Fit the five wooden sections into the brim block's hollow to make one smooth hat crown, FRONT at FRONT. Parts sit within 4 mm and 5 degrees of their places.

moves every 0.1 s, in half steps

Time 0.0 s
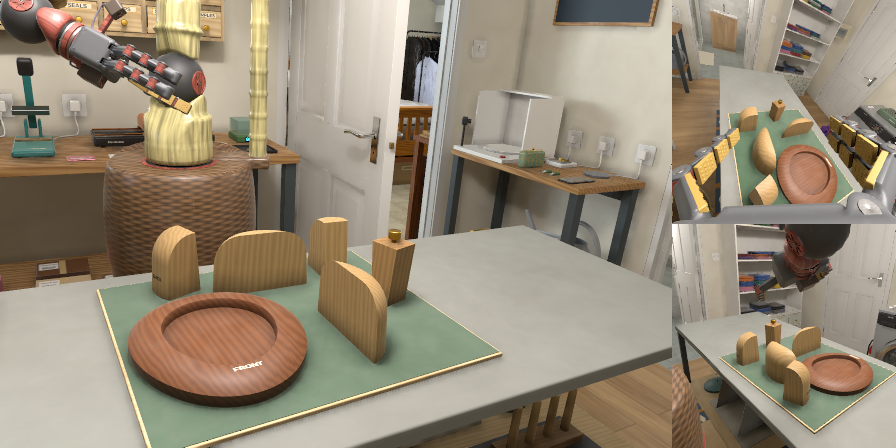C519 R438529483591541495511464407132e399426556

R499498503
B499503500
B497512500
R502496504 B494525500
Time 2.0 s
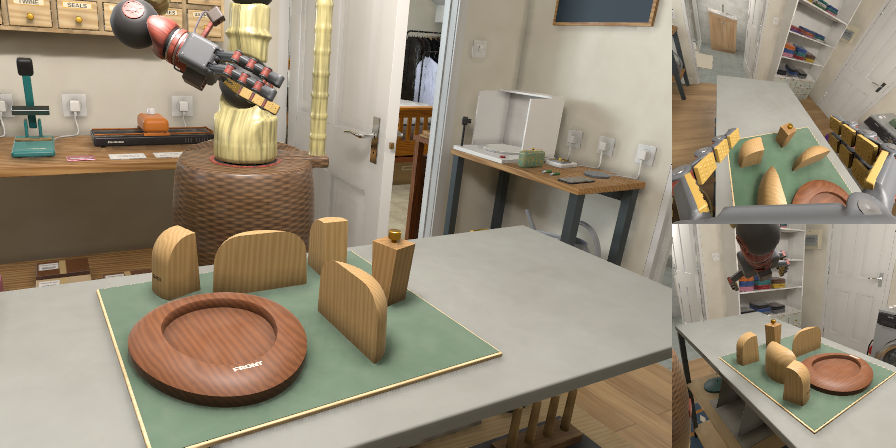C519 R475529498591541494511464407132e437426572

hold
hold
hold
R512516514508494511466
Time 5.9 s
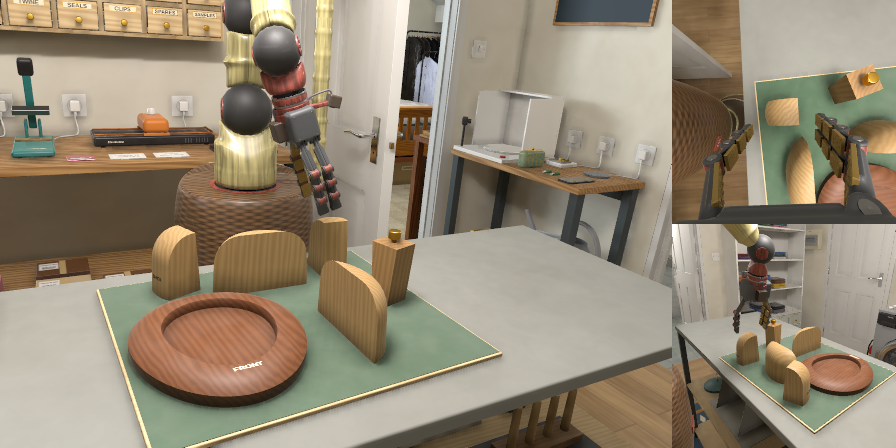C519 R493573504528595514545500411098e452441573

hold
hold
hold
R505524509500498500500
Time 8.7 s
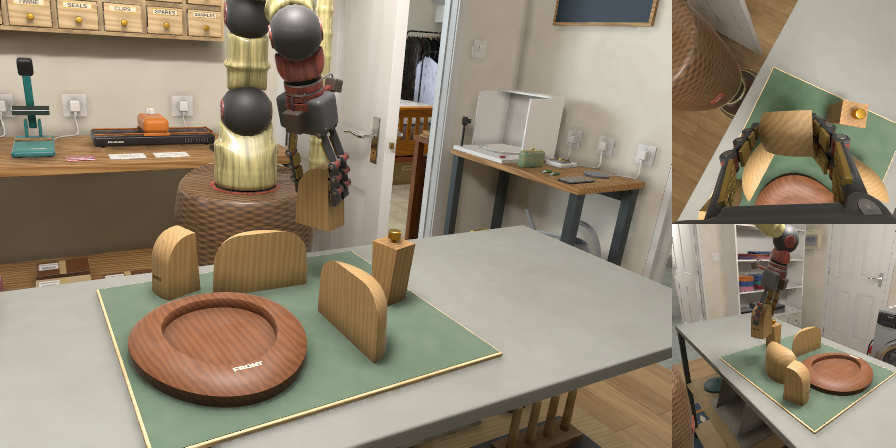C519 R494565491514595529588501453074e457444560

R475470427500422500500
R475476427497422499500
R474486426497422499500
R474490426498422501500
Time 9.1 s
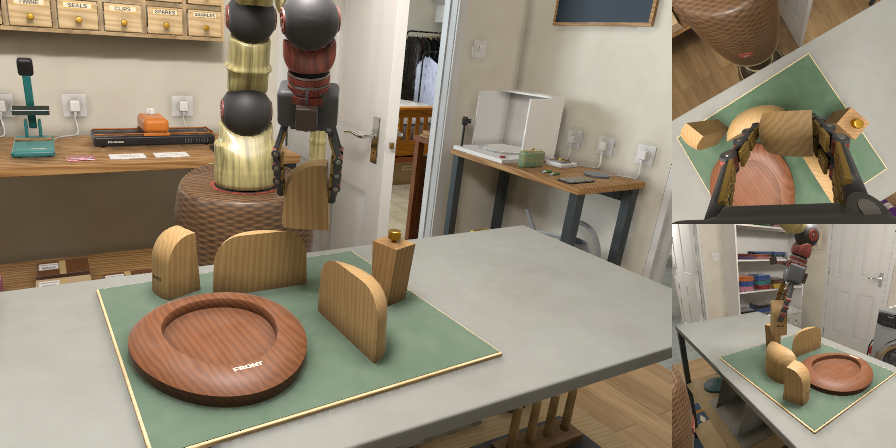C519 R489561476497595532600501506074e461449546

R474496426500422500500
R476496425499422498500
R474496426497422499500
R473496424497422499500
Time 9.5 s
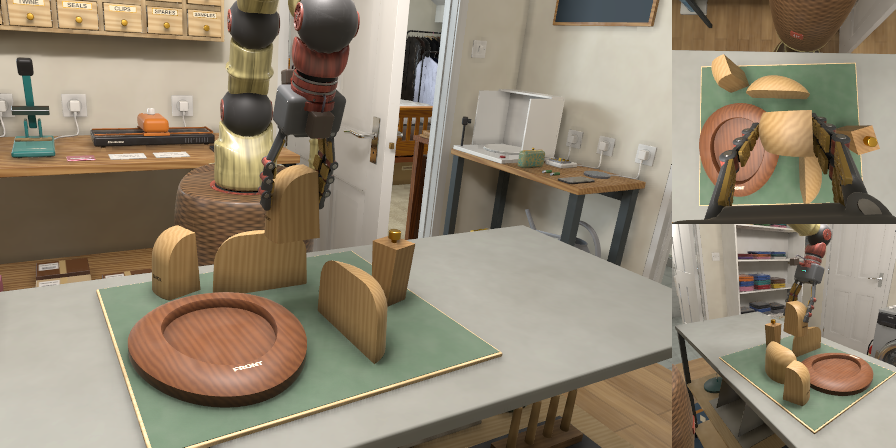C519 R484561460481595527582500558074e465456536

R476496425498422501500
R476496425498422501500
R476496425497422499500
R475496423497422499500
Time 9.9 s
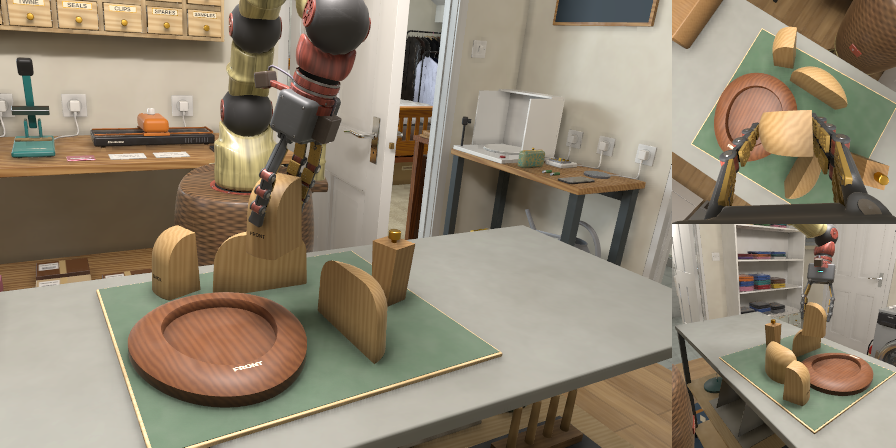C519 R479561444471595514540499592074e468460530

R476498422497422499500
R476506422497422499500
R476514422497422499500
R475530423497424499500
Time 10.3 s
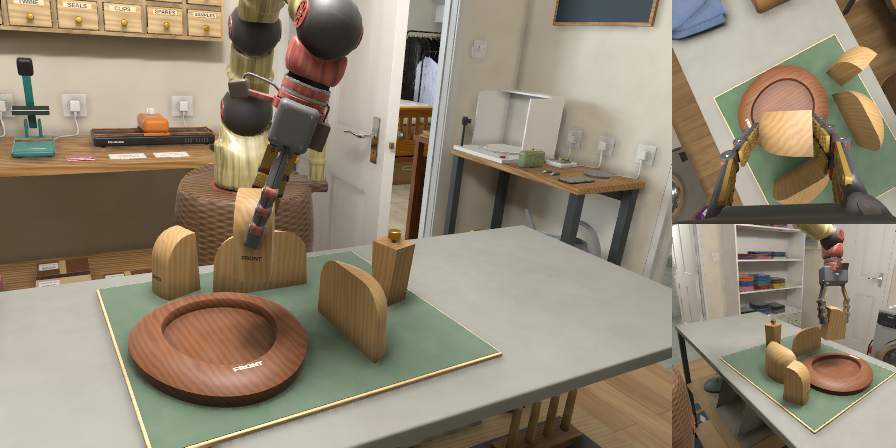C519 R474564428468595498486498599074e467463527

R477556428497428499500
R482578437497436499500
R487582459497458499500
R492568481497480499500
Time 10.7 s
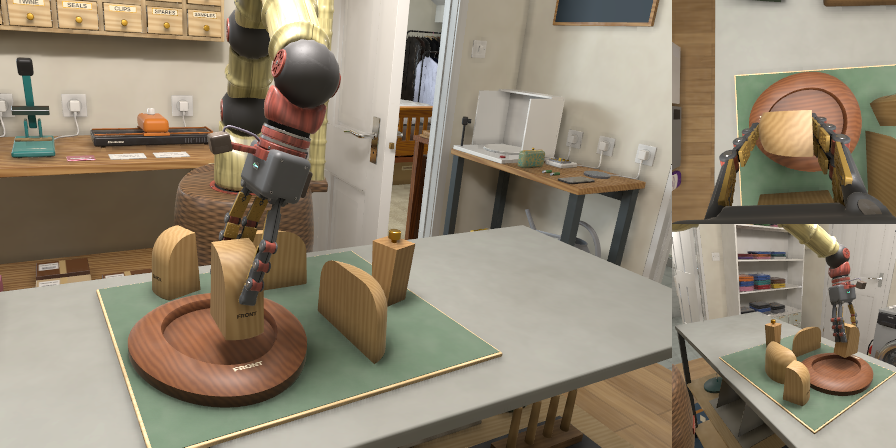C519 R471579417472595486451498587074e466469521

R497538495
R499516503497498499500
hold
hold
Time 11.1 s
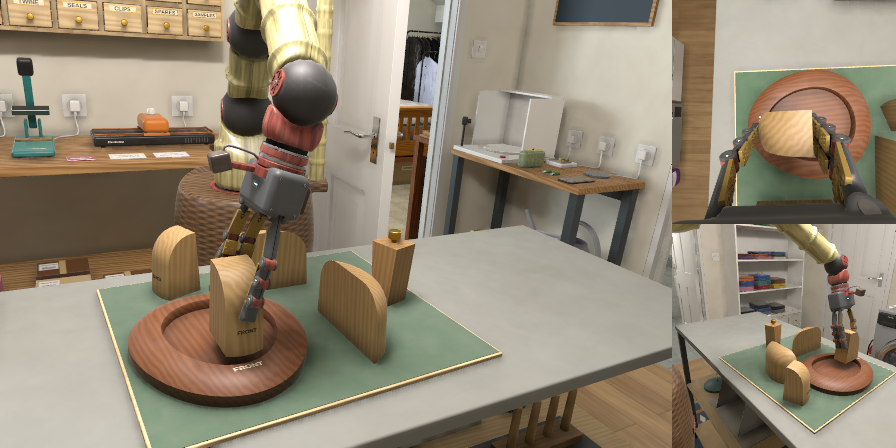C519 R471583417472595485449499586074e466470519

hold
hold
hold
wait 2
R495498503
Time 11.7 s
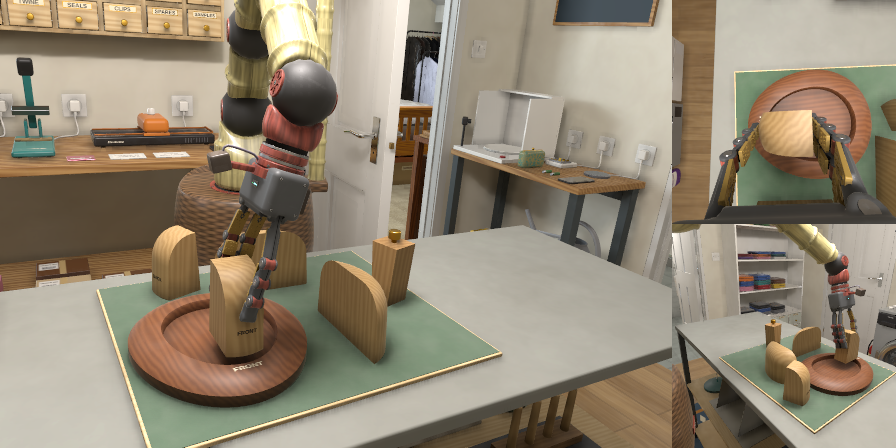C519 R471583417472595485449499586074e466470519

R495504503502498499500
R495506503
R495506503
R496506502
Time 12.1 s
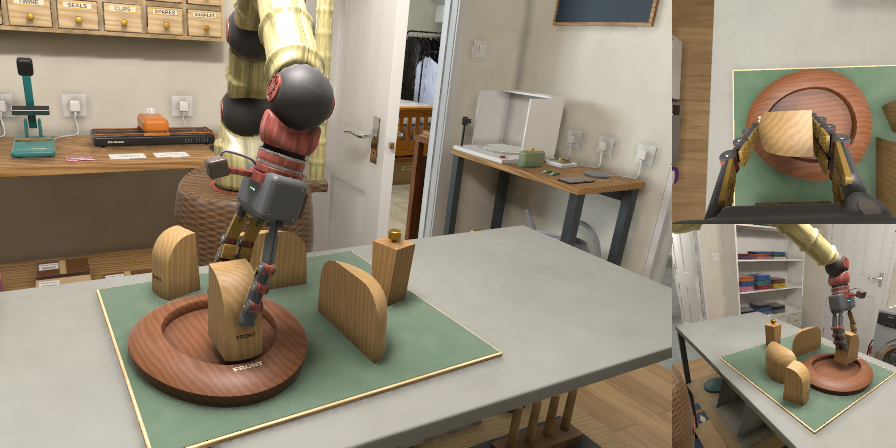C519 R471585417473595485449498586074e466471519

R496506502
R496506502
R496506502
R497506504
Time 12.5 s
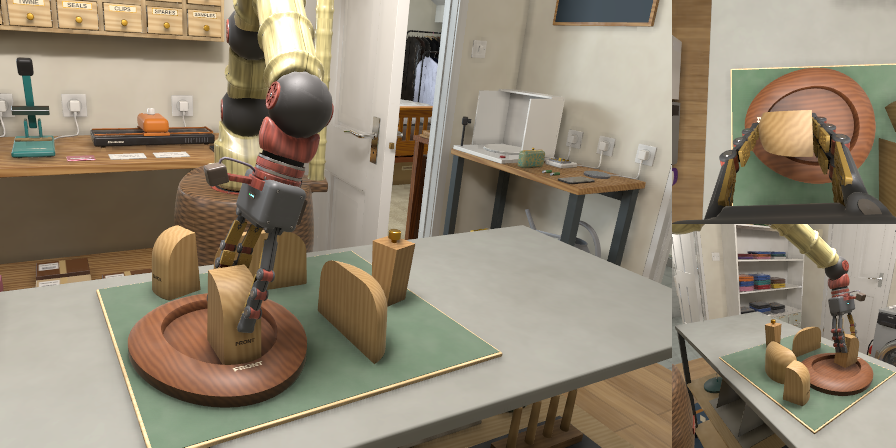C519 R470588417473595485449498586074e466472518

R499506503
R499506503
R498506501
hold
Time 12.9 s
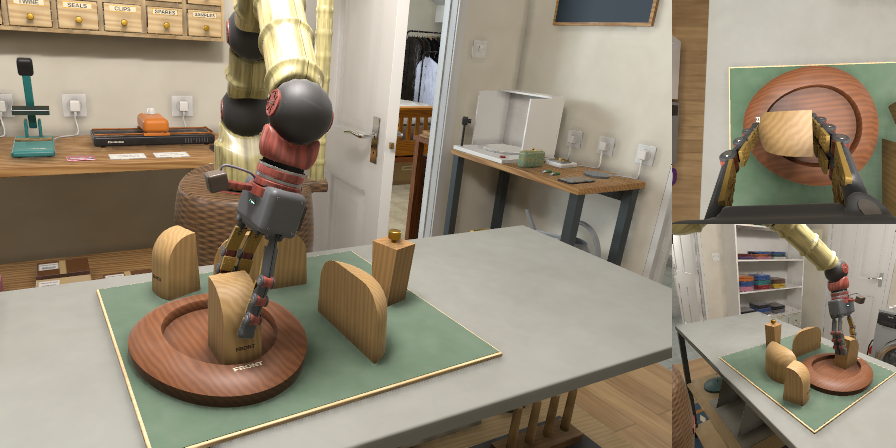C519 R471590417473595485449498586074e466473517

hold
hold
R497498504500500500512
hold
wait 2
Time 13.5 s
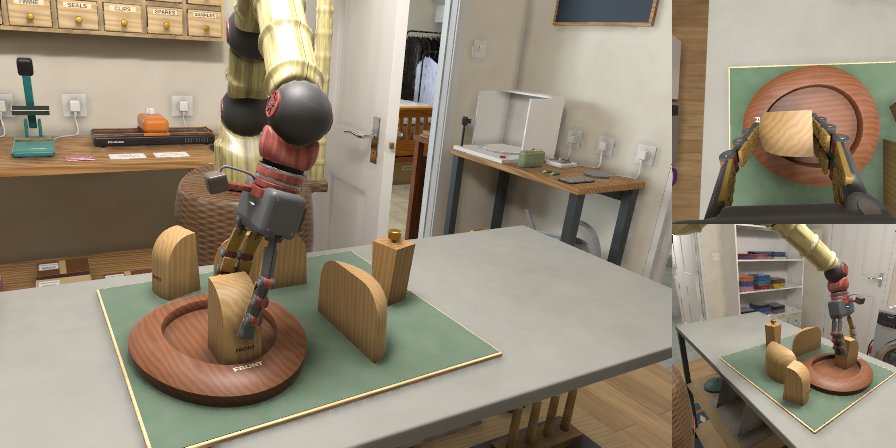C519 R470590417473595485449499586077e466473517

R498498501
hold
R498482501499500498504
R497458504
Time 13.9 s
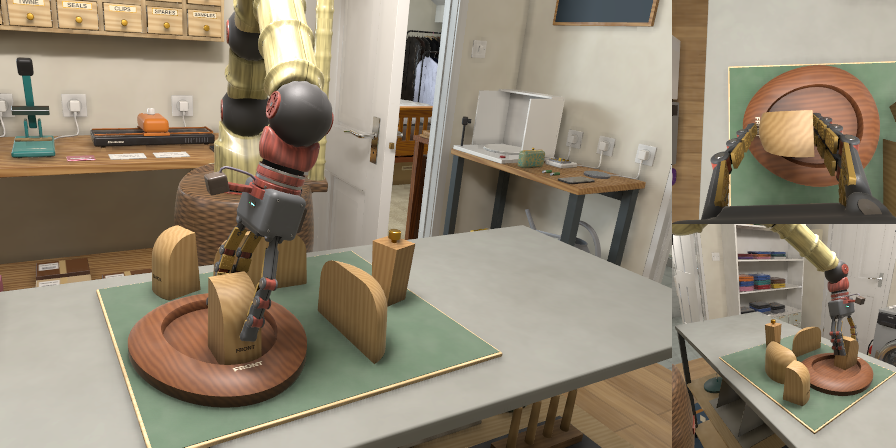C519 R471590417473595485449499586090e466473517

R491428514500498500500
R483410532500496500500
R467414556500492500500
R453438582500488500500
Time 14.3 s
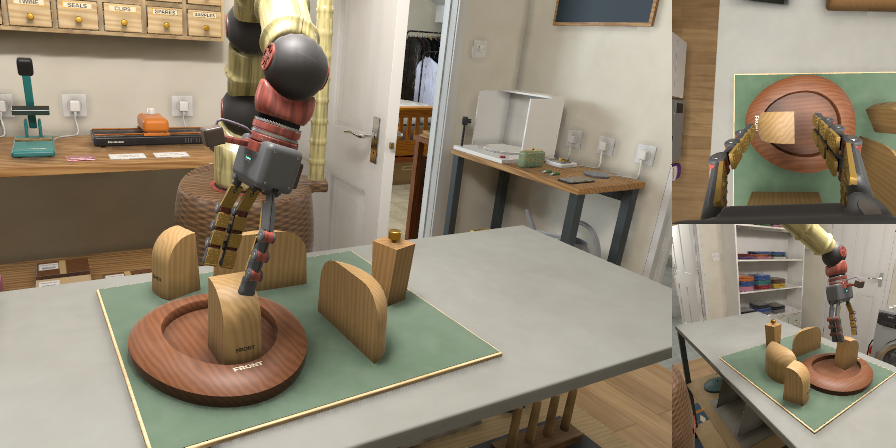C519 R468574423474595484446499584091e463463527

R443466601500484500481
R441484606500484500500
R439494607501484502500
R439498607501484502500
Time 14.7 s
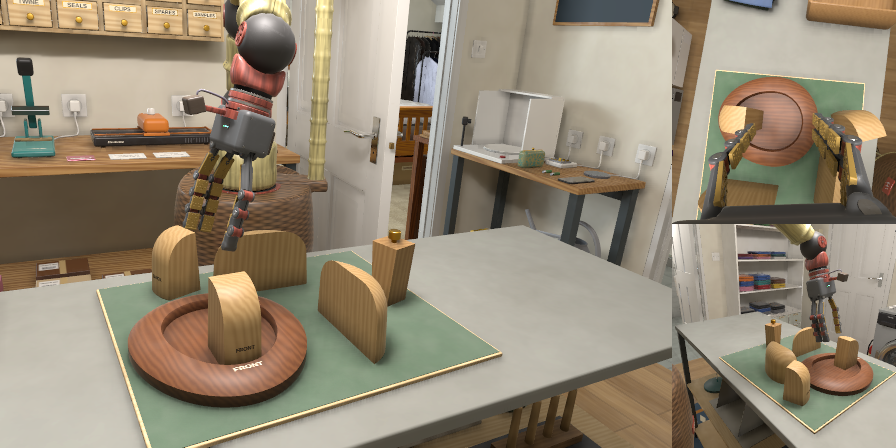C519 R457570444476595480437500577090e455450546

R441498606501484502500
R439496607501484502500
R441498606501484502500
R442500604501484502500
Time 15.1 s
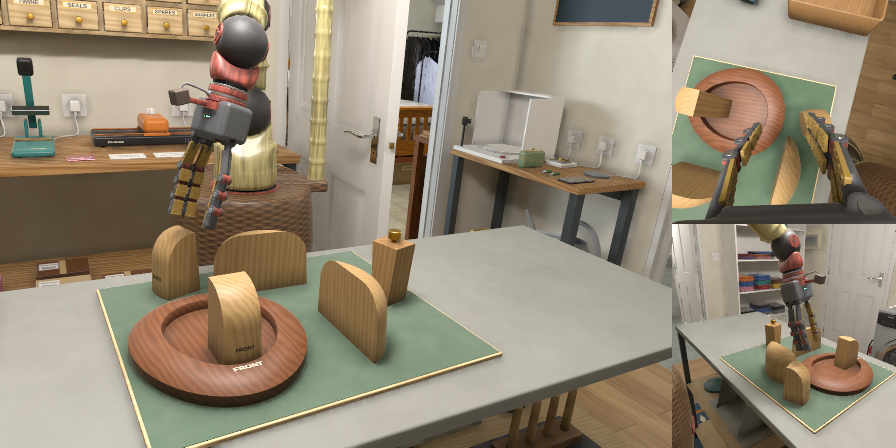C519 R445570465478595477428500569072e449442566

R453506586501488502500
R466516559503492501500
R482518530503496501500
R490512512
